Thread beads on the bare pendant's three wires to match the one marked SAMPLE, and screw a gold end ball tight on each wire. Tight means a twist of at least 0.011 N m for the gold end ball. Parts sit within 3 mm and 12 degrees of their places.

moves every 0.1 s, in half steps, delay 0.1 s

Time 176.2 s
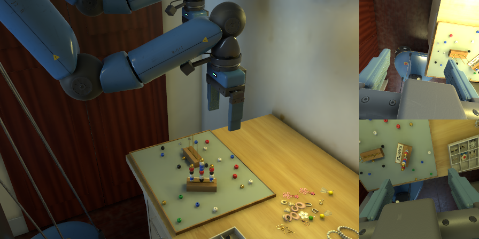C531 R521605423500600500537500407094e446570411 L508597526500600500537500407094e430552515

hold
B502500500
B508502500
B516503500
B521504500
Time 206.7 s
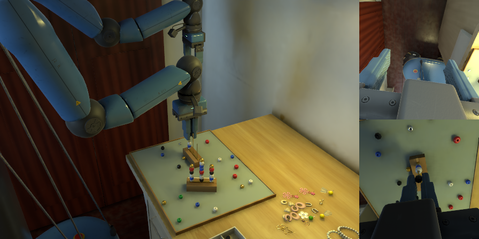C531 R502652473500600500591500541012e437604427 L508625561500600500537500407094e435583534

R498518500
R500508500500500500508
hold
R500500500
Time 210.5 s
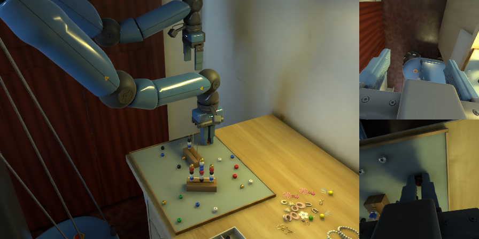C531 R518669490500600500591500541012e456592443 L508625561500600500537500407094e435583534

R492466494500500500497
R479446479
R463430463500500500497
R454428454
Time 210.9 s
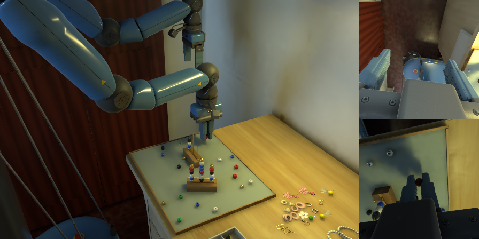C531 R515662488500600500591500541012e452596440 L508626561500600500537500407094e435583534

R452434450
R458448456
R465464465
R475480475
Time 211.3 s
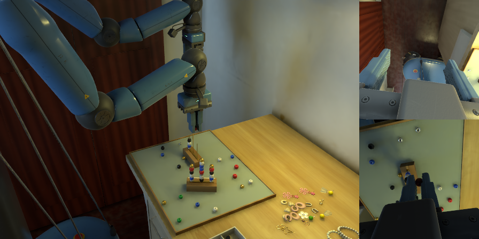C531 R505646478501600501591499541012e440603430 L508625561500600500537500407094e435583534

R485490483
R492496492
R496502496
R498502498
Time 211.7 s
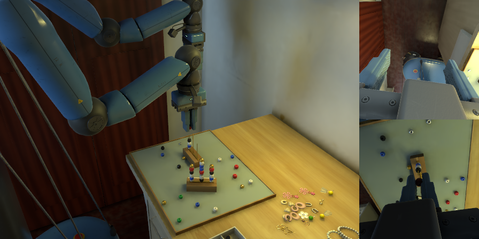C531 R502644474500600500591500541012e438603429 L508625561500600500537500407094e435583534

hold
hold
R500514500
R500526500
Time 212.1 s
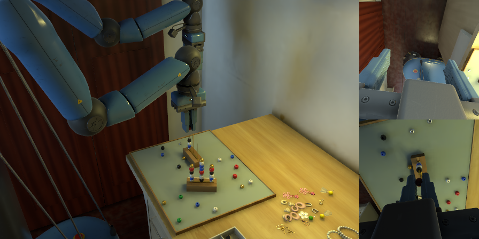C531 R502645474500600500591500541012e438603428 L508625561500600500537500407094e435583534

R498522498
R500516498
R500518500
R500520500
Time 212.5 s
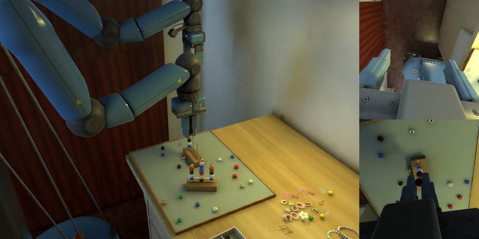C531 R502651474500600500591500541012e438604428 L508625561500600500537500407094e435583534

R500516500
R500510500500500500508
hold
hold
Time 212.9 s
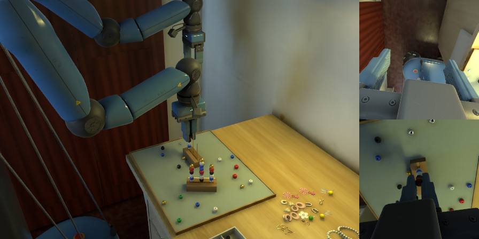C531 R502653474500600500591500541012e437604428 L508625561500600500537500407094e435583534

hold
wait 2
R500496500
R500492500
R500484500
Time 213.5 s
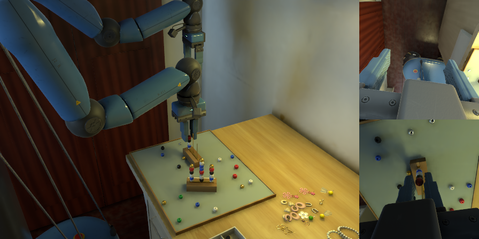C531 R502653474500600500591500541020e437604428 L508625561500600500537500407094e435583534

R498478500500498500500
R494478502500484500500
R490478502500470500500
R482482501500464500500
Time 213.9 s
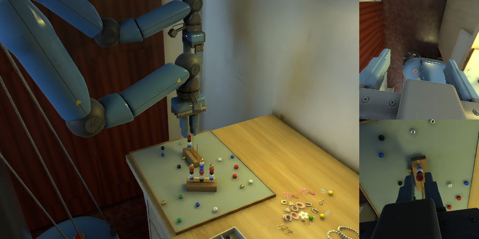C531 R501649474500600500589500546020e437604428 L508625561500600500537500407094e435583534

R474488501500462500500
R472498501500462500500
R472504497500464500500
R478512495500464500500
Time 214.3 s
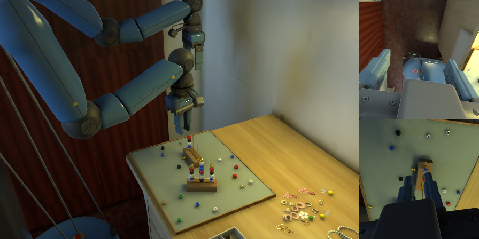C531 R496646475500600500572500569020e434605427 L508625561500600500537500407094e435583534

R482522491500462500500
R490530488500464500500
R497536486500464500500
R501538484500464500500
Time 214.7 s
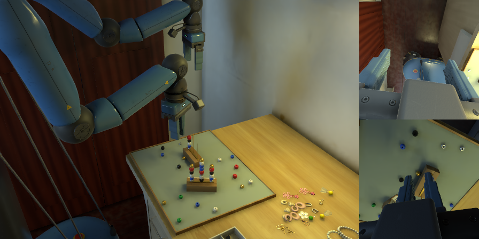C531 R492651473500600500550500587020e431606424 L508625561500600500537500407094e435583534

R505536484500464500500
R507532486500462500500
R508526488500462500500
R506518492500464500500
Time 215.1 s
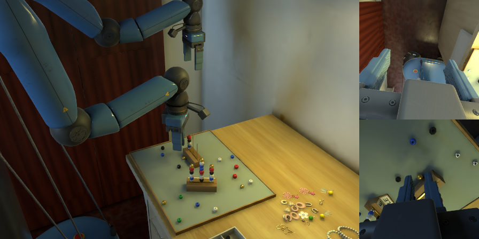C531 R493659470500600500523500597020e429606422 L508625561500600500537500407094e435583534

R504512494500464500500
R502508496500464500500
R502506498500464498500
R500502498500468498500
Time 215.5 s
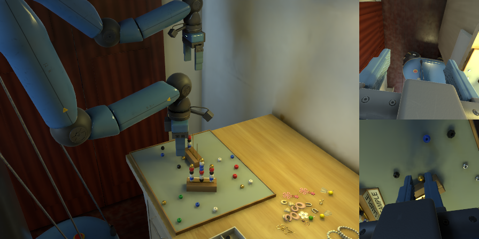C531 R494662468500600500495500600020e429606422 L508625561500600500537500407094e435583534

R500500498500474500500
R500500500500486500500
R500500500500496500500
hold
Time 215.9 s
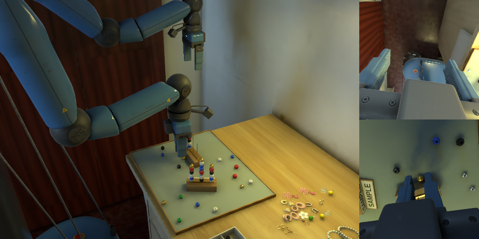C531 R495663468500600500476500597020e429606422 L508625561500600500537500407094e435583534

hold
R498514500
R498526500
R498526500
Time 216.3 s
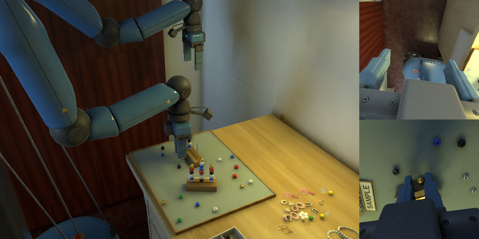C531 R494665468500600500476500597020e429606422 L508625561500600500537500407094e435583534

R500518500
R500510500
R500506500
hold
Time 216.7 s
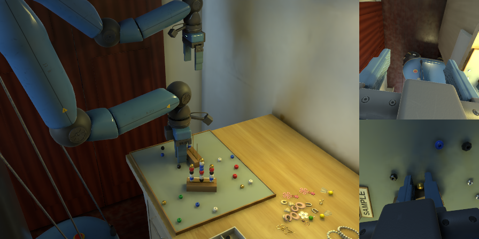C531 R495669468500600500476500597020e429606422 L508625561500600500537500407094e435583534

hold
R500500500500500500488
R500500500
hold
hold
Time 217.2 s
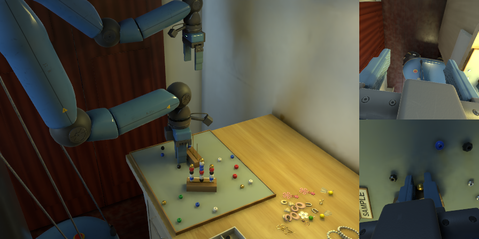C531 R495669468500600500476500597011e429606422 L508625561500600500537500407094e435583534

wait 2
R500498500500500500497
R500496500
R500492500
R500488500
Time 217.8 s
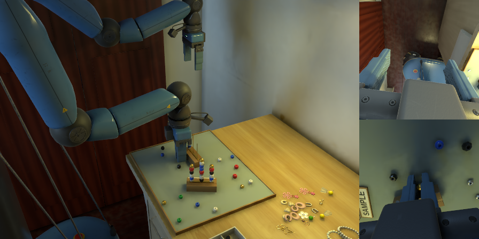C531 R495668468500600500476500597011e429606422 L508625561500600500537500407094e435583534

R498482498
R498474500
R500470500500502500500
R500464500500514500500
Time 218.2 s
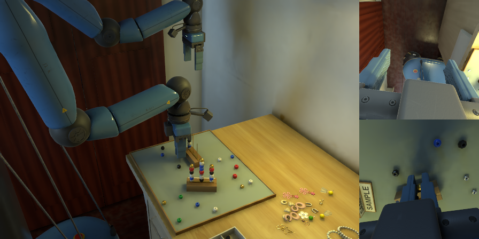C531 R494664468500600500476500597011e429606422 L508625561500600500537500407094e435583534

R500460500500528500500
R502458502500534500500
R502456502500536500500
R502456504500534500500
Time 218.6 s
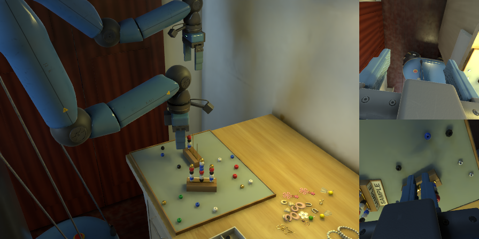C531 R495655468500600500497500600011e430606422 L508625561500600500537500407094e435583534

R504460506500534502500
R506464510500534502500
R510468512500534500500
R509478514500534500500
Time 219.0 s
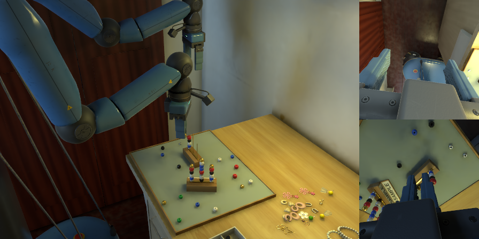C531 R496646470500600500523500597011e432606424 L508625561500600500537500407094e435583534

R511486516500534500500
R511492516500534500500
R511496514500536500500
R510500512500536500500
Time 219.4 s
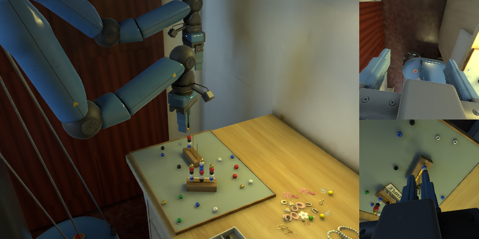C531 R499643474500600500552500586011e436604427 L508625561500600500537500407094e435583534

R508502510500534500500
R506500510500534500500
R504500508500534500500
R504502504500534500500
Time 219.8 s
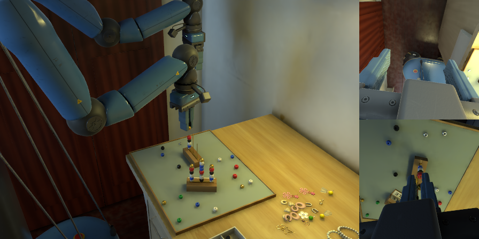C531 R500644476500600500573500569011e438603429 L508625561500600500537500407094e435583534

R502502502500534500500
R502500502500534500500
R500500502500532500500
R500500502500524500500
